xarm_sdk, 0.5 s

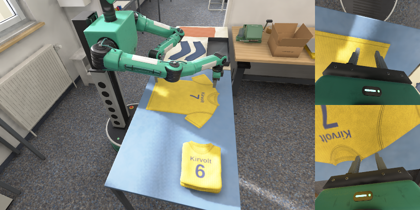R 729 28 60, 0 0 -100, 1 100 0, 46. L 299 37 64, 0 0 -100, 2 100 0, 47. Base. Camera 596 -1021 910, -20 66 -72, 97 21 -8
right.set_servo_cartesian([729.4, 28.0, 60.4, 179.9, -0.1, 179.2])
right.set_gripper_position(355)
left.set_servo_cartesian([298.9, 36.8, 63.7, -180.0, 0.0, 179.0])
left.set_gripper_position(365)
base.move(0.0, 0.0, 0.0)

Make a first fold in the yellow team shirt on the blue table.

right.set_servo_cartesian([729.8, 25.2, 32.1, 180.3, -0.6, 179.2])
left.set_servo_cartesian([295.6, 35.4, 36.0, -180.2, 0.3, 179.0])
base.move(-0.1, -0.1, 0.0)
